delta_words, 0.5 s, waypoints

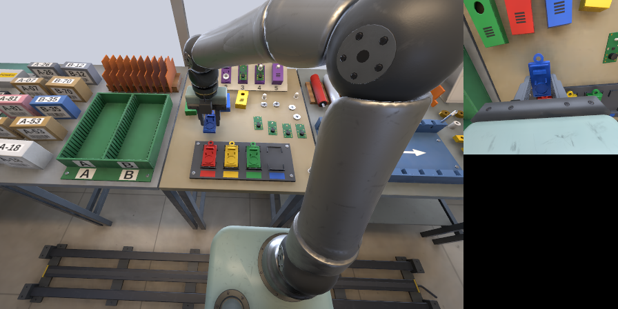R -70 465 427, 0 100 0, 100 0 -3, 39. Camera 513, 0 84 54, 100 0 0

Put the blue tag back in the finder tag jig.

R right 159 up 21 near 90 tipaway 0 close 4
